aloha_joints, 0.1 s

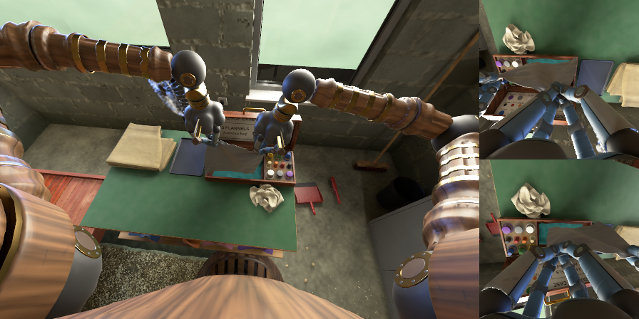R joints 45 77 -89 127 83 -84 33, 519 -48 1134, -1 25 -97, 66 73 18, 0, tips 0 -9 181, 12 -2 181, -2 10 181, -14 3 182. L joints 49 102 -97 130 93 -72 36, 523 132 1166, 4 -7 -100, -70 71 -8, 0, tips 0 10 181, 11 4 184, 1 -9 183, -10 -1 183. Torso joints 477. Camera 105 3 1708, 53 4 -85, 7 -100 0
[0.852, 1.773, -1.699, 2.276, 1.616, -1.263, 0.620, 0.00, 0.000, 0.010, 0.181, 0.011, 0.004, 0.184, 0.001, -0.009, 0.183, -0.010, -0.001, 0.183, 0.777, 1.348, -1.558, 2.222, 1.444, -1.465, 0.576, 0.00, 0.000, -0.009, 0.181, 0.012, -0.002, 0.181, -0.002, 0.010, 0.181, -0.014, 0.003, 0.182, 0.477]

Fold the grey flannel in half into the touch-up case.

[0.864, 1.757, -1.717, 2.266, 1.591, -1.251, 0.602, 0.00, 0.000, -0.018, 0.161, -0.036, 0.000, 0.152, 0.000, 0.036, 0.152, 0.033, 0.000, 0.152, 0.720, 1.388, -1.557, 2.205, 1.427, -1.507, 0.649, 0.00, 0.000, 0.020, 0.161, -0.027, 0.000, 0.151, 0.000, -0.030, 0.151, 0.028, 0.000, 0.151, 0.477]
